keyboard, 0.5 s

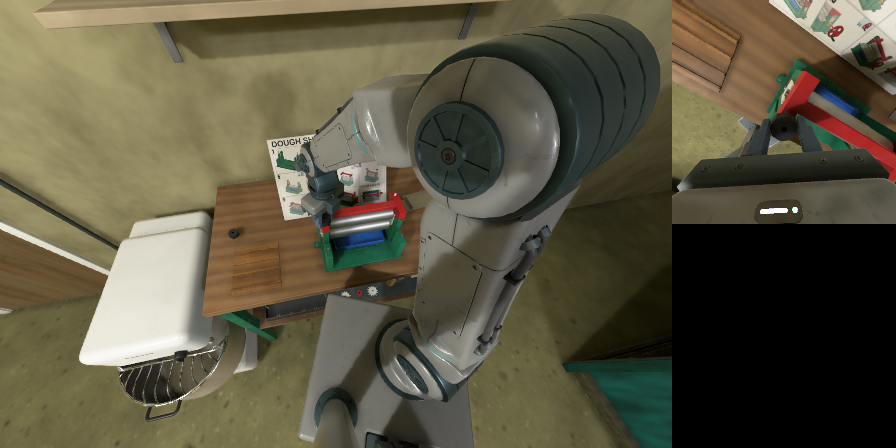R -32 529 368, -1 100 0, 68 0 74, 37. Base. Head 11 56. Camera 734, 0 83 55, 100 0 0

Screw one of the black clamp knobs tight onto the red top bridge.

> d1 s1 q38 z11
